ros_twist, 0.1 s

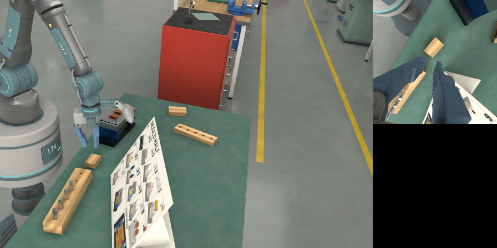R 403 -98 118, 4 3 -100, 91 41 5, 23. Base. Camera 906 -1093 924, -14 83 -53, 97 23 11

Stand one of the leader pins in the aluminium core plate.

twist: {linear: {x: 0.005, y: -0.281, z: -0.024}, angular: {x: -0.03, y: 0.05, z: 0.63}}
gripper: {position: 0.023}
cmd_vel: {linear: {x: 0.000, y: 0.000}, angular: {z: 0.00}}
